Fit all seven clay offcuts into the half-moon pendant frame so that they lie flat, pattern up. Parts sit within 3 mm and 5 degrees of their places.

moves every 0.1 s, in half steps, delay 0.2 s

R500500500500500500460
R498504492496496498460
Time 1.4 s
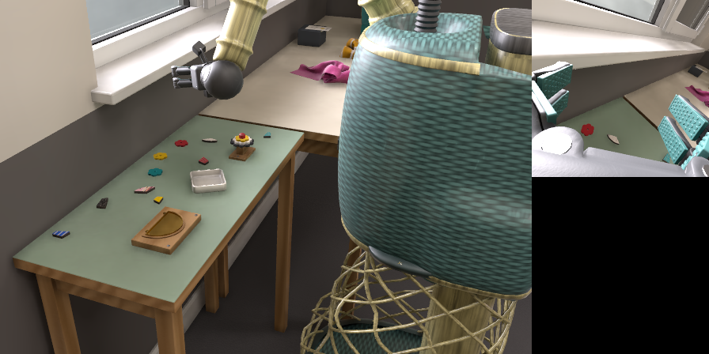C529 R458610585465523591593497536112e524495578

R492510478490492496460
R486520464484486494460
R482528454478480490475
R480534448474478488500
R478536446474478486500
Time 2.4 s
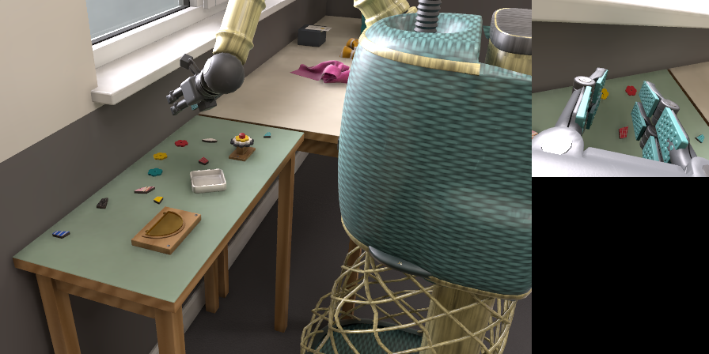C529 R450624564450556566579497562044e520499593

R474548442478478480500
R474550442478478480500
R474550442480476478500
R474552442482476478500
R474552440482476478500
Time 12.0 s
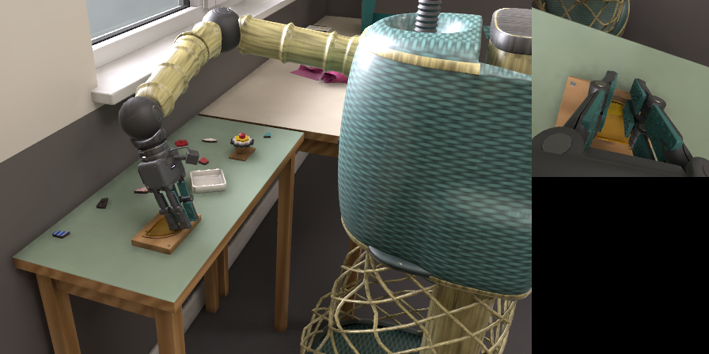C529 R459660489532594488466500406021e472588611

hold
hold
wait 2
R502492498
R502484498500500500518
R508474492500508500500
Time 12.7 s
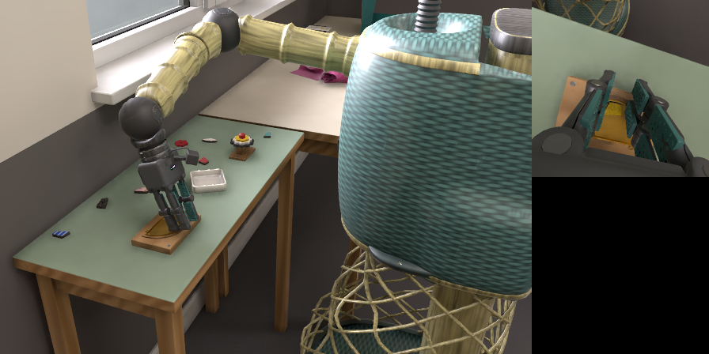C529 R459660489532594488466500406026e472588612

R512470486500516500500
R510474480500526500500
R504482476500534500500
R496490478500536500500
R490496480498536500500
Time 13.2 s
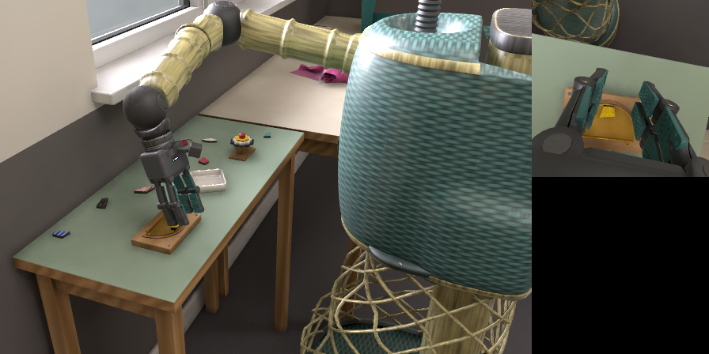C529 R461653486530594484452500412044e472584611

R486500482498538500500
R482500484498538498500
R478500486496538498500
R476500488496538498500
R472500490494536498500
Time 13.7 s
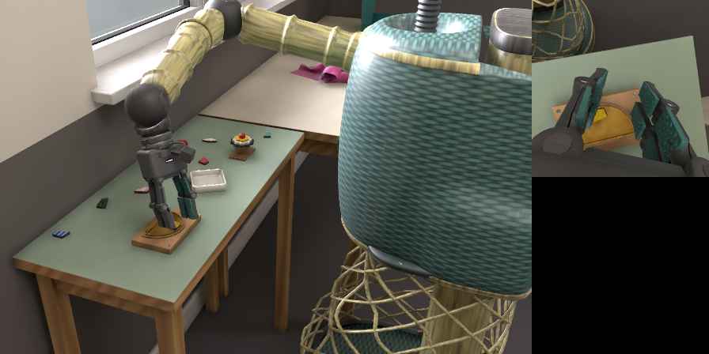C529 R457653481523594474424501435044e473580611

R470498490494536496500
R466498492492536496500
R464498494490536498500
R462498498488536498500
R460498500488536498500
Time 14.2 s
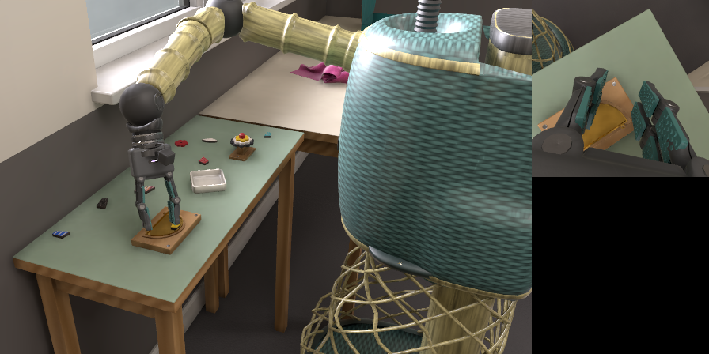C529 R449652478515591462406501465044e474579614

R458500502486534498500
R456498502484534498500
R456498504482534500500e510496524
R454498504482534502500
R452498506482532502500
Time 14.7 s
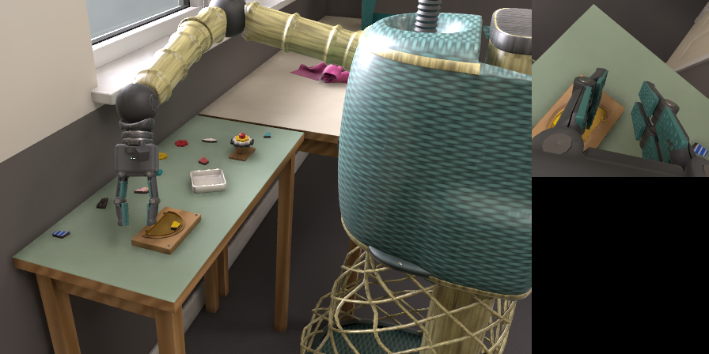C529 R437652478502585447400501498044e476580619

R452498508482532504500
R450498510480532504500
R450496510480532506500
R446498510480532508500
R446500510480530510500
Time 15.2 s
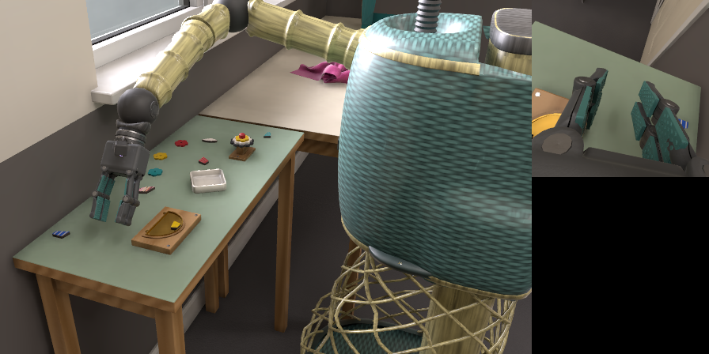C529 R423652480482574436404501529044e478578625

R450500512482528510500
R454502512484526510500
R450506512484526510500
R442512514484528512500e492628534
R442518516484528512500e496626528
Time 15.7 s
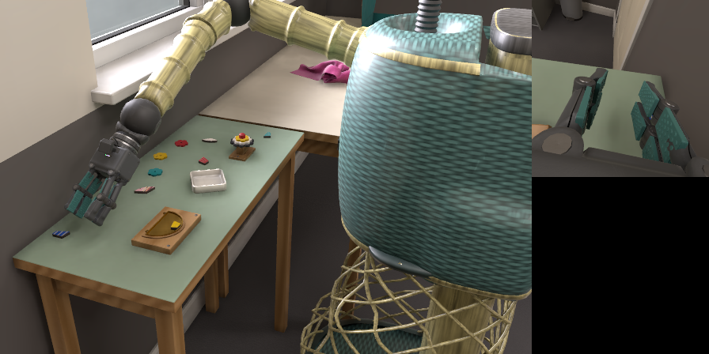C529 R409652483458561432415501553044e479574625

R452520514488522512500
R466518508492514508500
R480514506
R492508502
R498502500500502502500
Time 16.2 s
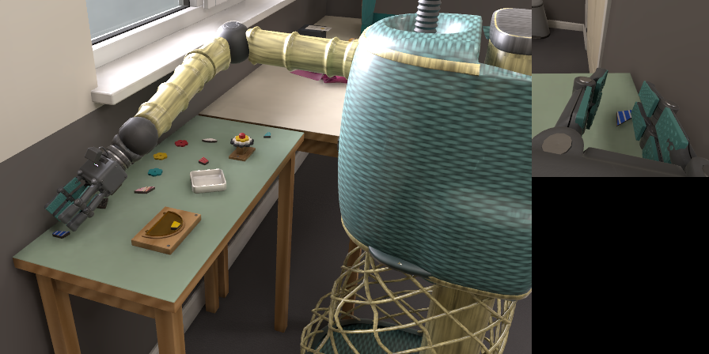C529 R397657486442549436427502568044e478601631

hold
hold
hold
R486516504500500500492
R472530510
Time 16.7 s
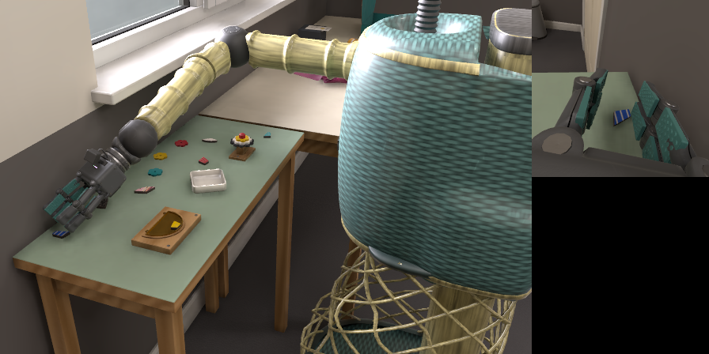C529 R396658486440549436427501569044e478605631

R478530508
R492516502
R500506498
hold
R500502500
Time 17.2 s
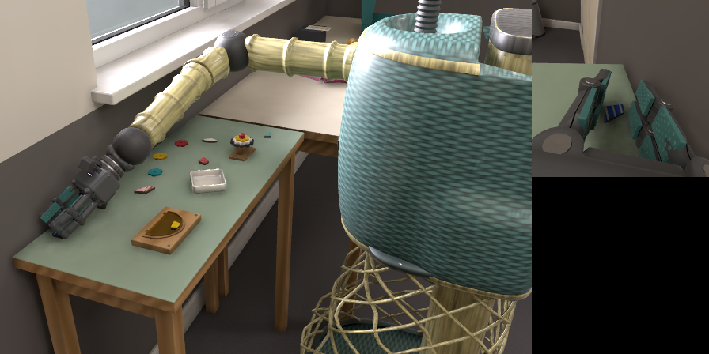C529 R392663488441549436427501569036e478607630

R502500500500500500488
hold
hold
hold
hold
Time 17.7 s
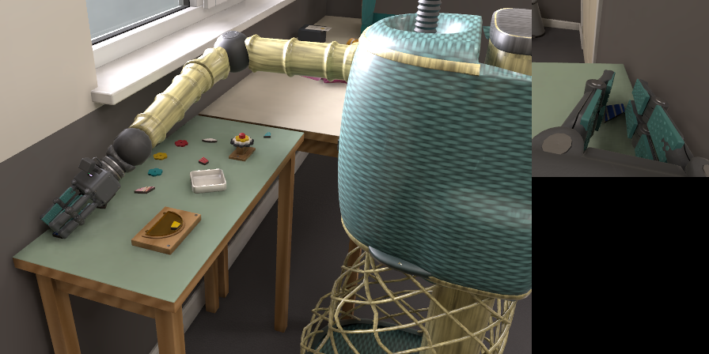C529 R392663488440549436427501569027e478608630

R500500500500500500496
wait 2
R500492500
R502482500
R510470500500508500500
R520466504502516500500
R534472508502526500500
R544478510500534502500
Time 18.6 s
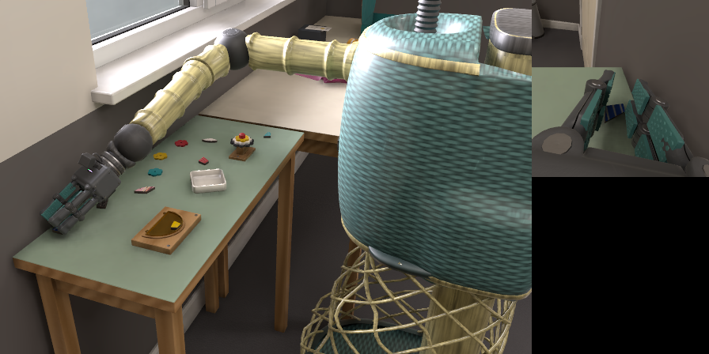C529 R393660488439549437429501570026e478606631

R546486510498538502500
R546492510500538500500
R548496510500538500500
R548496510500540502500
R548496508500540502500
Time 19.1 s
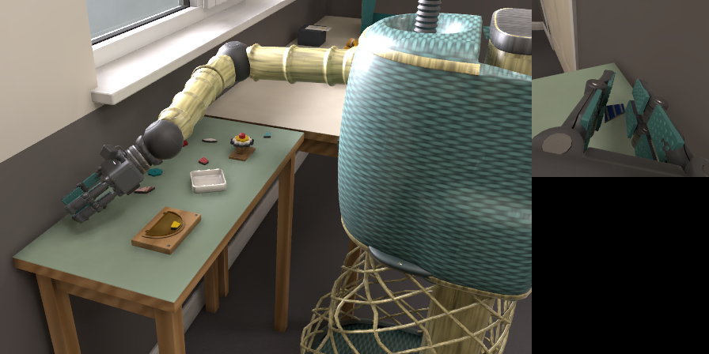C529 R404654491423549459453501588026e479616631

R546498508500538500500
R546498508502538500500
R548498510502540500500
R548498508500540500500
R548498508500540500500
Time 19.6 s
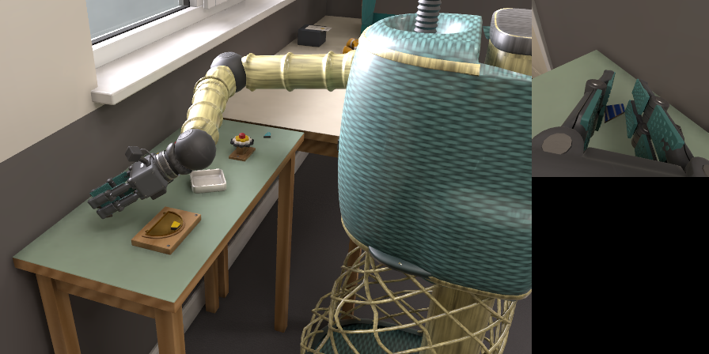C529 R417653494413548488486501599026e475621621

R548496510502540498500
R546496508502538498500
R538498506502532500500e486496450
R530500504500526500500e482440456
R526498504500522500500e478376458
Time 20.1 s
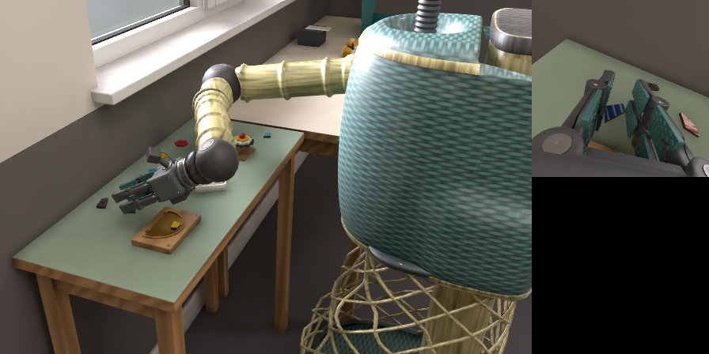C529 R430652497415549519522500598026e471626606

R528496504500522498500
R532496506500526496500
R534498508500530498500e498334424
R540500506500532498500e508346414
R544506508500536496500e514388416
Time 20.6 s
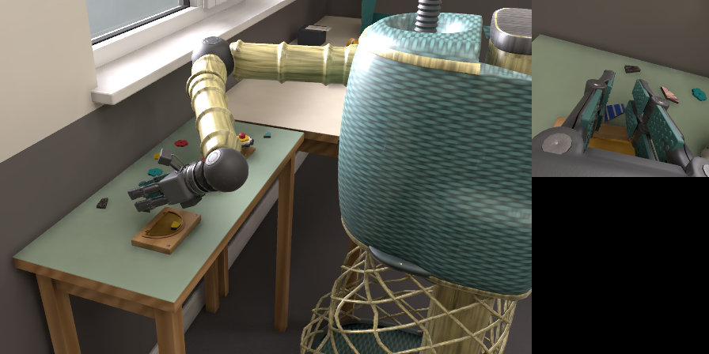C529 R438651499421548538544500590026e467598593

R538514510498532498500e512432432
R528516506498526498500e508464452
R516516502500516498500e506478464
R508514500e504484478
R502508500e502492490
